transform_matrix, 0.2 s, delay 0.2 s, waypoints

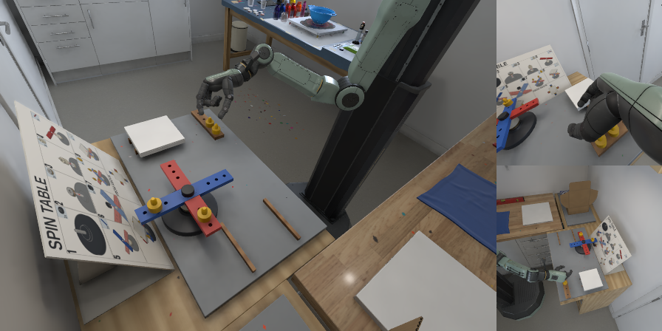R 569 -224 140, 57 53 -63, 68 -73 0, 27, tips 19 24 149, 20 88 150, 8 53 89, -13 48 80. Base. Camera 933 363 606, -49 -50 -71, -79 61 11
matrix: 0.459 0.683 0.569 0.569 0.431 -0.730 0.530 -0.224 0.777 0.002 -0.629 0.140; gripper: 0.027; thumb: 0.019 0.024 0.149; index: 0.020 0.088 0.150; middle: 0.008 0.053 0.089; ring: -0.013 0.048 0.080
base: 0.000 0.000 0.000

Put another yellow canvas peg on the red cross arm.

matrix: 0.463 0.685 0.563 0.521 0.433 -0.729 0.531 -0.299 0.773 -0.003 -0.634 0.103; gripper: 0.026; index: 0.019 0.088 0.149; middle: 0.008 0.052 0.088; ring: -0.013 0.048 0.079
base: -0.001 0.000 0.000
